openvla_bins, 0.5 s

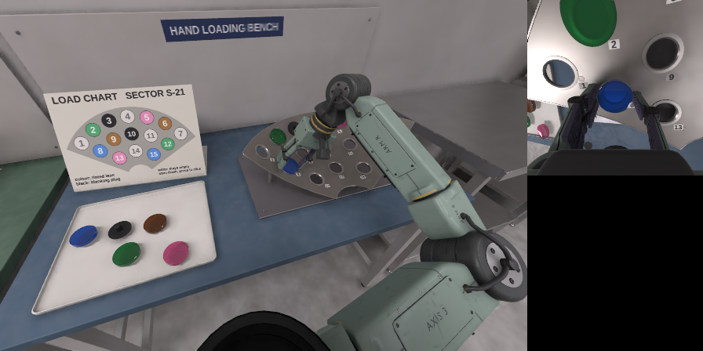R 84 -39 603, -37 55 75, 92 13 36, 56. Base. Head 0 42. Camera 1336, 0 -74 -67

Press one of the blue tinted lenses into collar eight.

129 125 124 128 129 128 147 128 128 128 128 128
